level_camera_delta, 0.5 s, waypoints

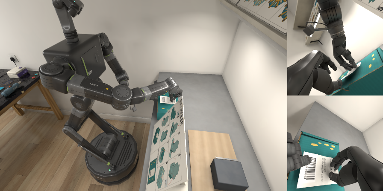R 172 700 792, 1 100 0, 50 0 87, 13, tips 15 33 125, 24 61 126, 7 61 125, -10 40 66, -22 39 60. L 71 676 800, 78 56 28, -58 81 -4, 16, tips 15 -25 124, 15 -68 125, 7 -43 74, -10 -40 66, -21 -39 60. Base. Camera 1606, -3 64 77, 100 4 0

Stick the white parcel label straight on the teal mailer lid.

R499508499500500500498t498501500i500499500m500502501r500500500l500500500 L492500501500500500500t500500500i500500500m500500500l500500500 B500500500
